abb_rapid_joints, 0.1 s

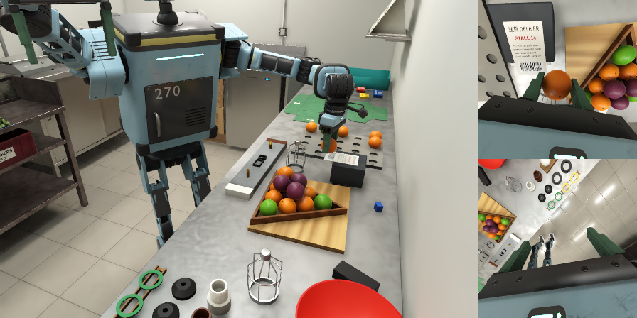R joints -39 147 74 47 109 -113 14, 529 -372 517, 9 0 -100, 0 -100 0, 110. L joints 82 50 -68 88 78 -97 54, 508 340 143, 0 0 -100, 33 -94 0, 50. Torso joints 505. Base. Camera 1134 -448 608, -73 49 -47, 56 83 0
T_ROB_R: MoveAbsJ [-38.9,146.7,74.0,47.1,109.1,-112.8,13.5], vmax, fine, tool0;
T_ROB_R: g_MoveTo 110.0;
T_ROB_L: MoveAbsJ [81.8,50.4,-68.1,88.2,78.0,-96.7,54.0], vmax, fine, tool0;
T_ROB_L: g_MoveTo 50.0;
Set_torso [504.8];
Set_base [0.0,0.0,0.0];

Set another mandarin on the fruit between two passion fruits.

T_ROB_R: MoveAbsJ [-38.7,146.6,74.1,47.2,109.1,-112.8,13.6], vmax, fine, tool0;
T_ROB_L: MoveAbsJ [83.9,41.9,-68.6,82.2,76.3,-98.1,59.7], vmax, fine, tool0;
T_ROB_L: g_MoveTo 42.5;
Set_base [0.1,0.0,0.0];
